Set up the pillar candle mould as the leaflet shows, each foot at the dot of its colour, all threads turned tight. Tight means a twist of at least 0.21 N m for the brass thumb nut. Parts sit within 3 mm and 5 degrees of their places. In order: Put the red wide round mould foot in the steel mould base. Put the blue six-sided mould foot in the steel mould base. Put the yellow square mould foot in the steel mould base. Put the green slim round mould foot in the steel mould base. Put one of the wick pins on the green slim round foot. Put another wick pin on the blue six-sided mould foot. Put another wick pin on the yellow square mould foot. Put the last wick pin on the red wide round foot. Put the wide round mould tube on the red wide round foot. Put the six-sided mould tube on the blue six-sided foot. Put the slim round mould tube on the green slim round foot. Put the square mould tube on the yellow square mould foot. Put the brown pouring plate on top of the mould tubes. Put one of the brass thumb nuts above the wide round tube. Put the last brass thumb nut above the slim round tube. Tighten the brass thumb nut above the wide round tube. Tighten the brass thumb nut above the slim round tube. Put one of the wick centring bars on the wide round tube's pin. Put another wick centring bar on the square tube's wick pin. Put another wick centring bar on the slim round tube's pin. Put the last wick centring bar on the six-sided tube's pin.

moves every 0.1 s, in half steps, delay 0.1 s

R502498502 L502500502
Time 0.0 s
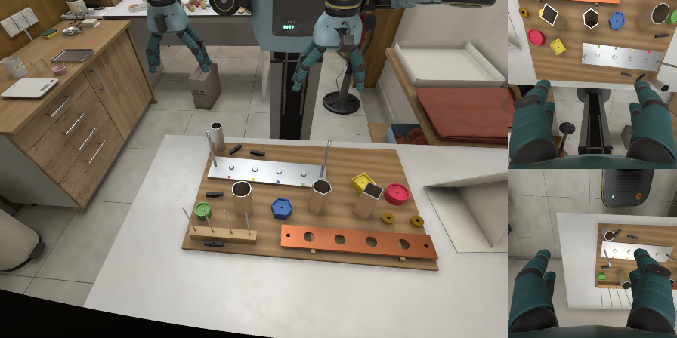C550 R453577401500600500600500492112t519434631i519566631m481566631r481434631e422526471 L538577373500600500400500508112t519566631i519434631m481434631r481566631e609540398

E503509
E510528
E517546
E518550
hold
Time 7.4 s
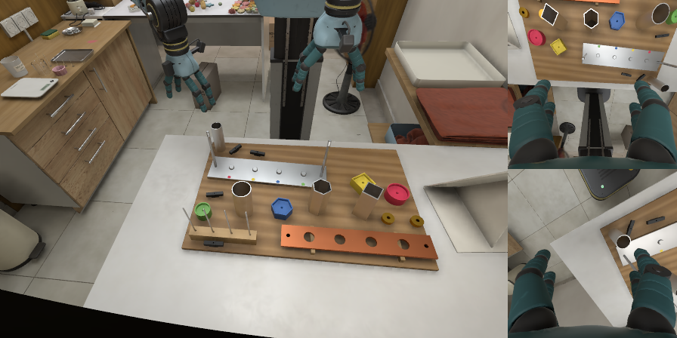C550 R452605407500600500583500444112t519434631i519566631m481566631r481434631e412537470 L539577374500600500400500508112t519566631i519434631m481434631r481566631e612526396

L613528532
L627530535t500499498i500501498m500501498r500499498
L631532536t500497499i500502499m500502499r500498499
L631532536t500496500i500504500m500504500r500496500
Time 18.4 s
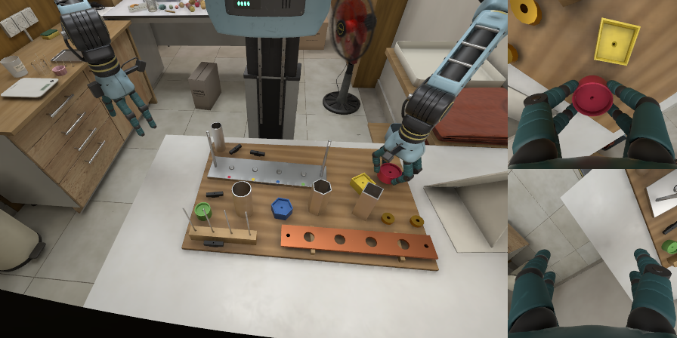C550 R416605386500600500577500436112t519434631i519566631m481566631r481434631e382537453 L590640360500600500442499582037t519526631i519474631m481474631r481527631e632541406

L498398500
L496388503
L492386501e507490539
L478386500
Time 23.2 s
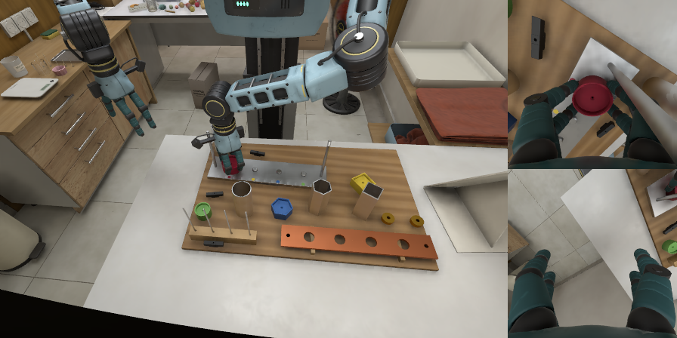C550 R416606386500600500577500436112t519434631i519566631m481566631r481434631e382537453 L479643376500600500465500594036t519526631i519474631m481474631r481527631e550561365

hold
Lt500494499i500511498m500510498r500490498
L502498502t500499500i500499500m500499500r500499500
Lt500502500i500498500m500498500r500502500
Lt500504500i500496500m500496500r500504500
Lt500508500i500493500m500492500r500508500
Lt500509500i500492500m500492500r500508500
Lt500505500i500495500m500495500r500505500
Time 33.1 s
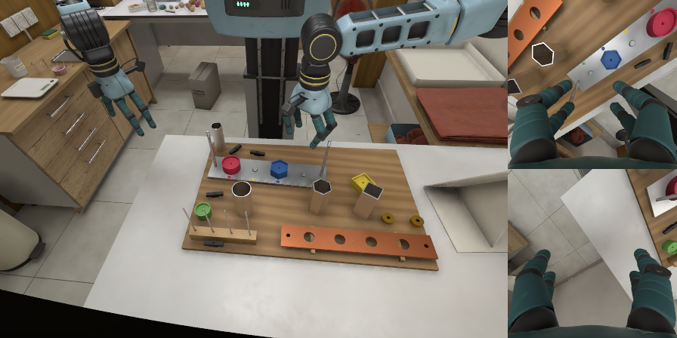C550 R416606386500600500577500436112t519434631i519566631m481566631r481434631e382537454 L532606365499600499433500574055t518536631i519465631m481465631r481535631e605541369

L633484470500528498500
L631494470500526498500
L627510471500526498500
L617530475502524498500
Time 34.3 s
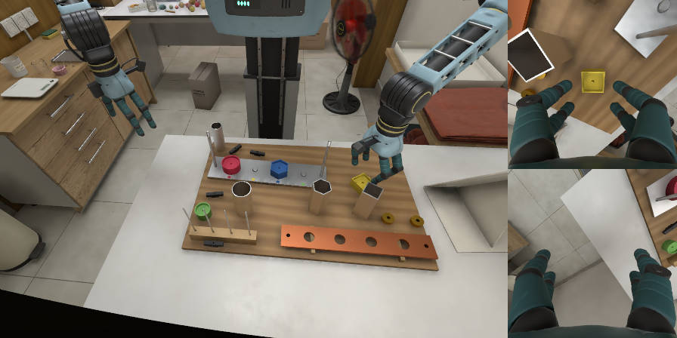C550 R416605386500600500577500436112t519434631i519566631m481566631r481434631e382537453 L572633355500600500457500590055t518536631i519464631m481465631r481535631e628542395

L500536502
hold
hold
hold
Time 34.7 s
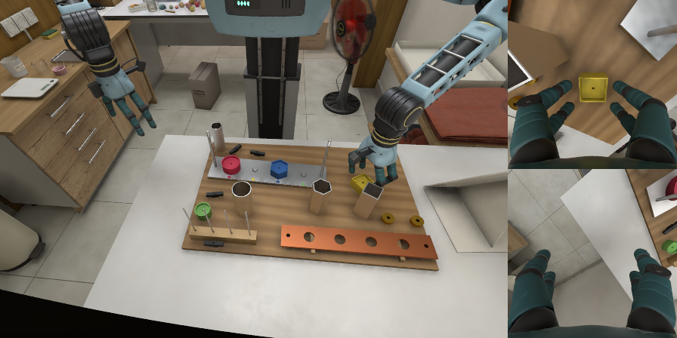C550 R416605386500600500577500436112t519434631i519566631m481566631r481434631e382537453 L572639355500600500457500590055t518536631i519464631m481465631r481535631e626544393

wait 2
L498514502
L498528502502500500500i500501500m500501500
L498538502t500496500i500506500m500506500r500494500
L500534502t500497500i500503500m500502500r500497500
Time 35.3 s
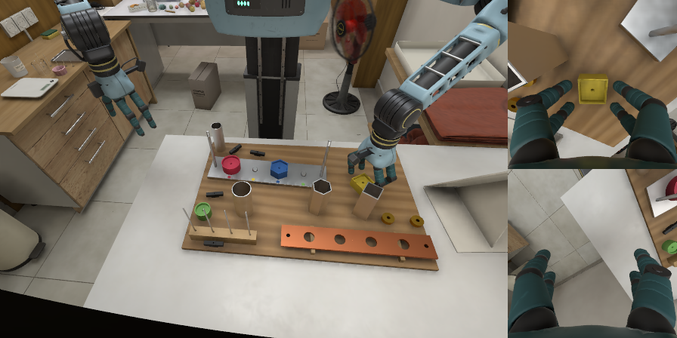C550 R416605386500600500576500436112t519434631i519566631m481566631r481434631e382537453 L572641355500600500457500590055t518536631i519465631m481465631r481535631e625545392

L500522502t500495500i500508500m500508500r500492500
Lt500499500i500499500m500499500r500500501
Li500499500m500499500r500501500
Lt500495500i500505500m500505500r500495500
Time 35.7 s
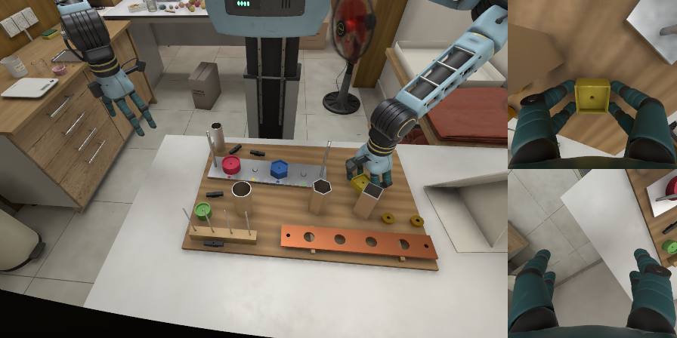C550 R416605386500600500577500436112t519434631i519566631m481566631r481434631e382537453 L571646355500600501457499590046t518532631i519470631m481470631r481530631e624547390

Lt500495500i500505500m500505500r500495500
hold
Lt500498500i500504499m500504499r500496499
Lt500493498i500512497m500512497r500488497
Lt500488497i500519495m500519495r500481495
L500498502t500487497i500520494m500520494r500479494
L500490502r500480494
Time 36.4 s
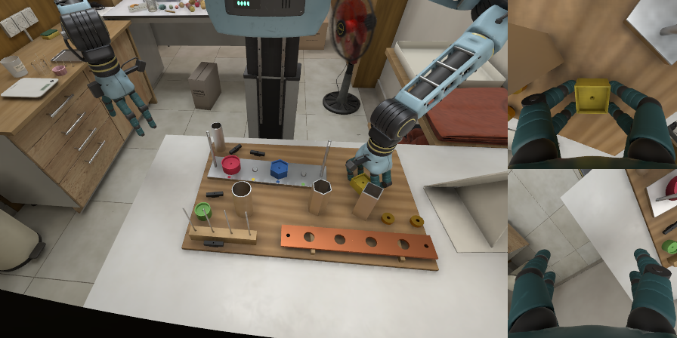C550 R416605386500600500577500436112t519434631i519566631m481566631r481434631e382537453 L571646355500600500457500590041t518528630i519472631m481471631r481528631e624547390

L500480502
L500474502
L500476502
L500484502
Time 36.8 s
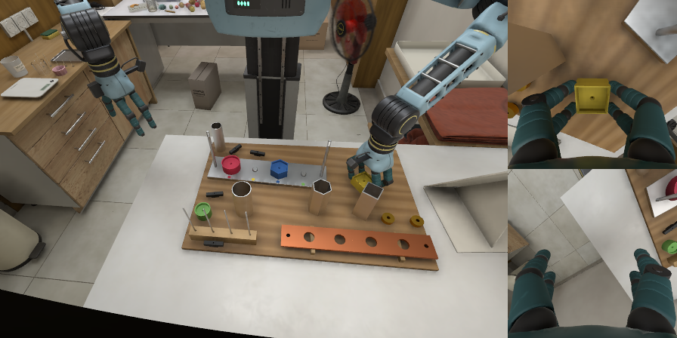C550 R416605386500600500577500436112t519434631i519566631m481566631r481434631e382537453 L571643355500600500457500590040t518528630i519472631m481472631r481528631e625546391

hold
hold
hold
hold
hold
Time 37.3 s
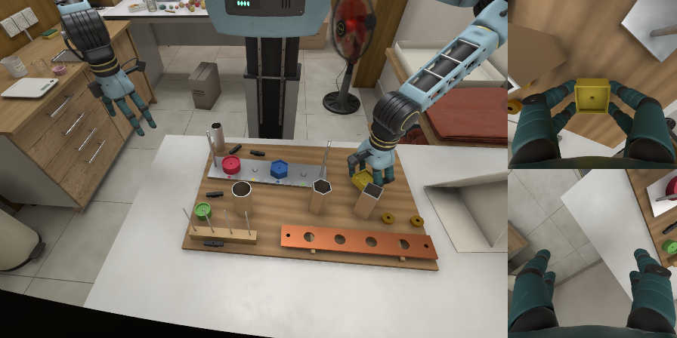C550 R416605386500600500577500436112t519434631i519566631m481566631r481434631e382537453 L571641356500600500457500590040t518528630i519472631m481472631r481528631e625546392

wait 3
L498472502
L498444502
L500414502
L500398502
L498388502
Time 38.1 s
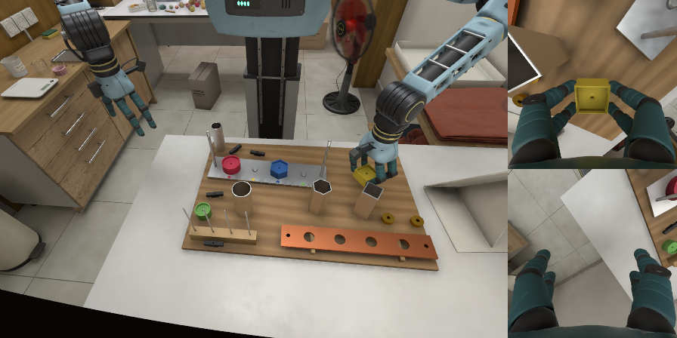C550 R416606386500600500577500436112t519434631i519566631m481566631r481434631e382537453 L571634356500600500457500590040t518528630i519472631m481472631r481528631e627543394

L494386503
L479388508500504498500
L457394512502510498500
L428412519502518500500
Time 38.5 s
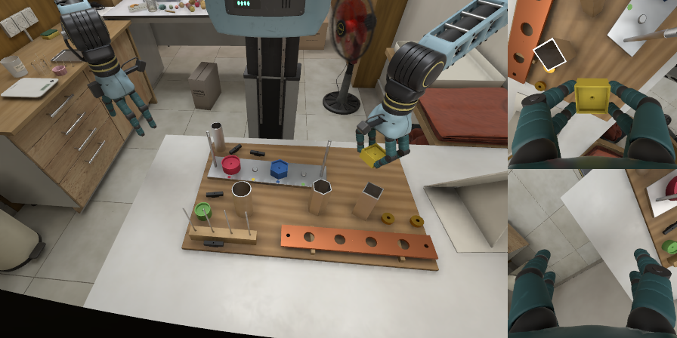C550 R416605386500600500576500436112t519434631i519566631m481566631r481434631e382537453 L570614356500600499457500590040t518528630i519472631m481472631r481528631e630539399

L403436524502524500500e462486425
L381468527502528500500e442490403
L371492531500530500500e419496390
L366510532500532500500e409504390
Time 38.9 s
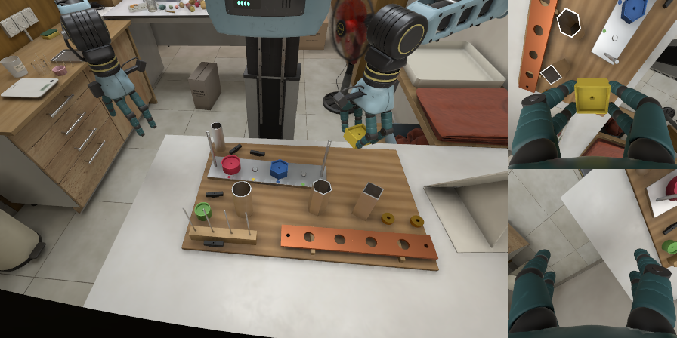C550 R416605386500600500576501436112t519434631i519566631m481566631r481434631e382537453 L555602359500600500469500595040t518528630i519472631m481472631r481528631e625537389

L364516535500532502500e392508395
L364518535500532502500
L364518535500532502500
L366522534500532502500
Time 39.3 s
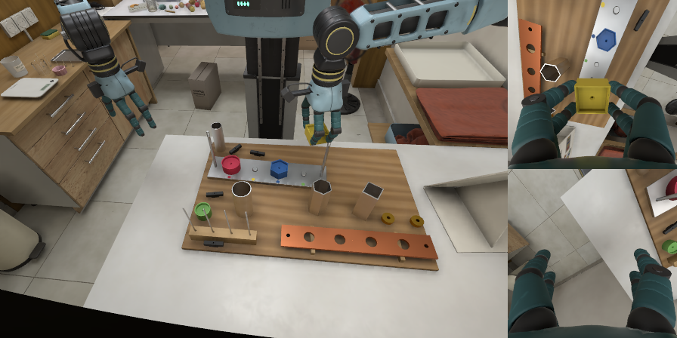C550 R416605386500600500577501436112t519434631i519566631m481566631r481434631e382537453 L532604364501600500487500599040t518528630i519472631m481472631r481528631e607538371

L368530534500530502500
L377546530500528502500
L393564527500524502500
L416584521501520504500
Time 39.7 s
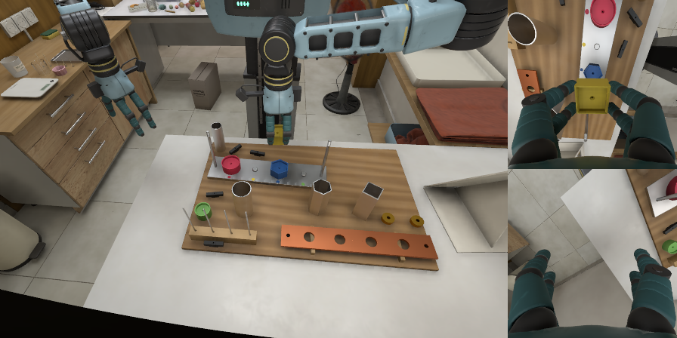C550 R416606386500600500577501436112t519434631i519566631m481566631r481434631e382537453 L509610370502600500506500600040t518528630i519472631m481472631r481528631e583542360

L440600517499514504500
L465608510499510504500
L483606507
L495590505
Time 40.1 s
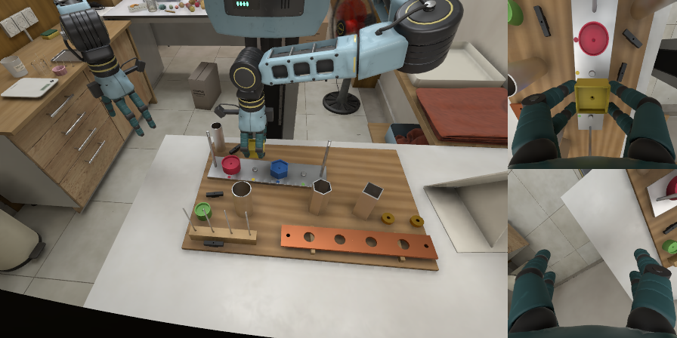C550 R416606386500600500576500436112t519434631i519566631m481566631r481434631e382537454 L497625373502600500515499599040t518528630i519472631m481472631r481528631e569551359

L500570502
L502542502
L504520501
hold
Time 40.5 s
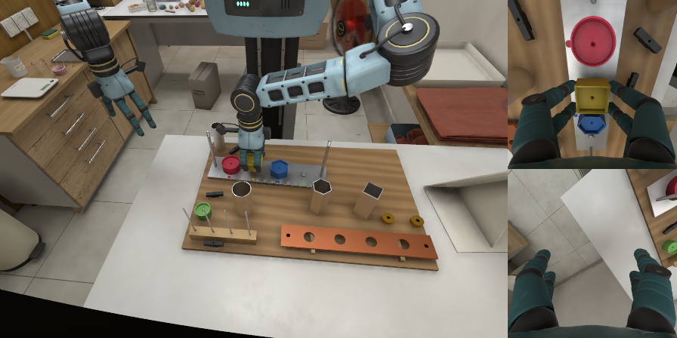C550 R416606386500600500577500436112t519434631i519566631m481566631r481434631e382537454 L496639373501600500516499599040t518528630i519472631m481472631r481528631e566557361

hold
hold
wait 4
L504506501
L504514501
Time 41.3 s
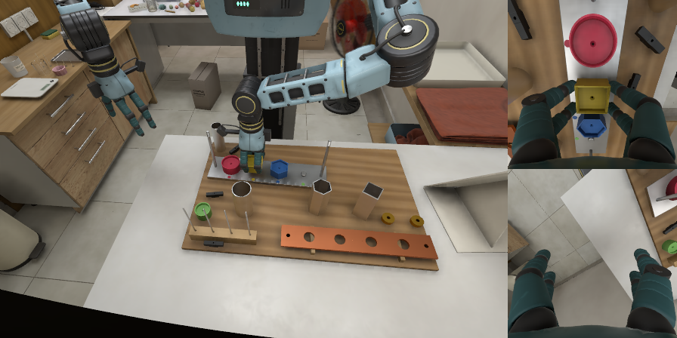C550 R416606386500600500577500436112t519434631i519566631m481566631r481434631e382537454 L496639373500600500516500599040t518528630i519472631m481472631r481528631e567558361

L504518501
L502518502
L502512502
hold
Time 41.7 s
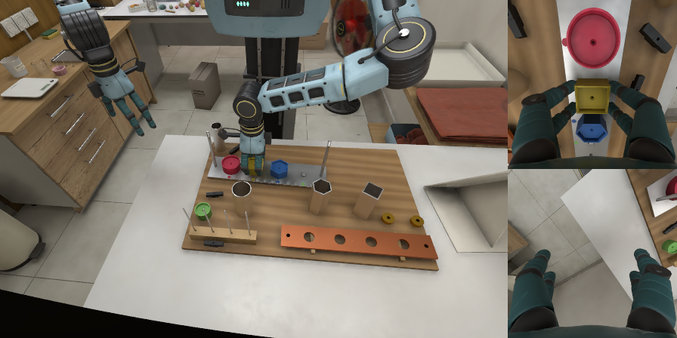C550 R416606386500600500577500436112t519434631i519566631m481566631r481434631e382537454 L496643373501600500516500599040t518528630i519472631m481472631r481528631e566559362

hold
Lt500491498i500515496m500515496r500485496
L502498502t500497499i500505499m500505499r500495499
Lt500501500i500499500m500499500r500501500
Lt500503500i500497500m500497500r500503500
Lt500505500i500495500m500495500r500505500
Lt500506500i500494500m500494500r500507500
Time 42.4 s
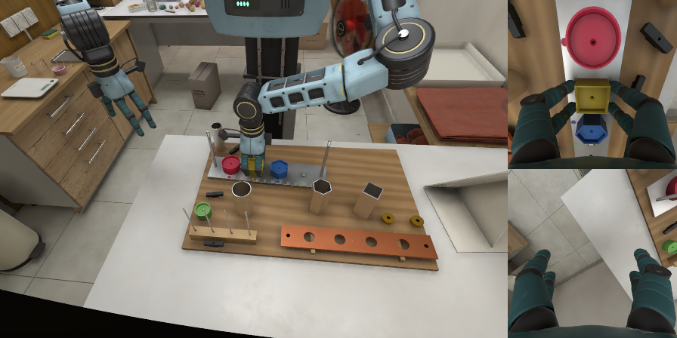C550 R416606386500600500577500436112t519434631i519566631m481566631r481434631e382537454 L496643373500600500516500599045t518531630i519469631m481469631r481530631e566559362

Lr500505500
R504500501t500501500i500499500m500499500r500501500 L502496502m500497500
R509504494t500505501i500493502m500493502r500507502 L502474502
R518508487500498500500t500504500i500495500m500495500r500505500 L502448502
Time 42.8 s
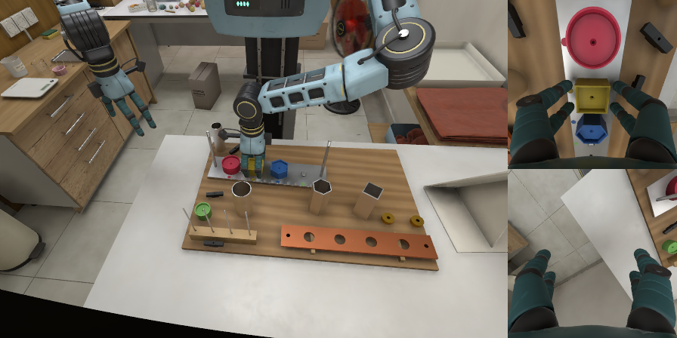C550 R416606386500600500577500436112t519435631i519565631m481565631r481435631e382537453 L496642373500600500516500599055t518536630i519465631m481464631r481535631e566559362

R526514475500496500500t500511500i500489500m500489500r500511500 L502418500
R533518468500494500500t500510499i500491499m500491499r500509499 L504400499
R540522462500492500500t500511499i500490499m500490499r500510499 L511390496
R544526460498492500500t500511499i500490499m500490499r500510499 L525390491
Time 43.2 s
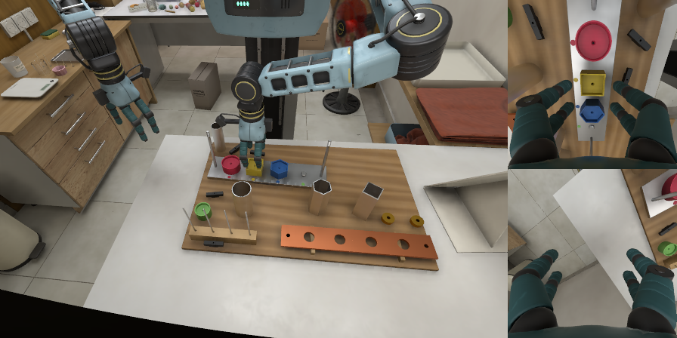C550 R420608382500600501578501437092t519446631i519554632m481554632r481446632e382539448 L496629373500600500516500599055t518536630i519464631m481464631r481536631e569553360

R547528457498492500500t500512500i500489500m500489500r500511500 L548396483502498500500
R549528455498492500500t500513500i500488500m500488500r500512500 L569408475
R550528452498494500500t500513500i500488500m500488500r500512500 L593430465
R550528450498494500500t500512500i500488500m500488500r500512500 L610450458502498498500
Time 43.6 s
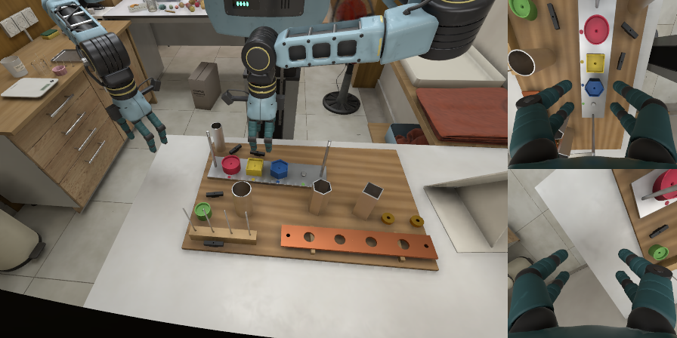C550 R427614374500600501581501441065t519461631i519542631m481542631r481458631e383544436 L505611369499600500516500599055t518536630i519464631m481464631r481536631e578544359

R550528450498492500500t500511500i500488500m500488500r500512500 L622470454
R548528453498492500500t500505500i500489500m500490500r500511500 L628482453500496498500
R548528453498492500500t500504500i500495500m500495500r500505500 L633490458500496498500e617480564
R548530453498492500500i500497499m500497499r500503499 L635492462500496498500
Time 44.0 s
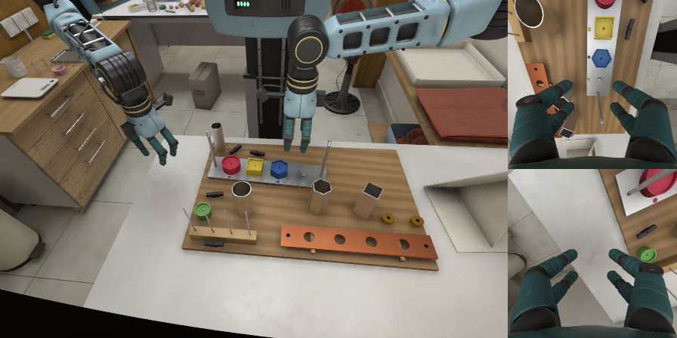C550 R436619365500600501583501445041t519472631i519529631m481530631r481471631e387549424 L525606361499600500514500599055t518536630i519464631m481464631r481536631e598539365

R549530455500492500500t500509498i500488497m500488497r500512497 L637492469
R549530455500492500500t500503500i500494499m500494499r500506499 L638494475502496498500
R546528453498492498500t500499501i500500501m500500501r500500501 L640494485
R546528451498492498500e543516446 L639494491500496498500
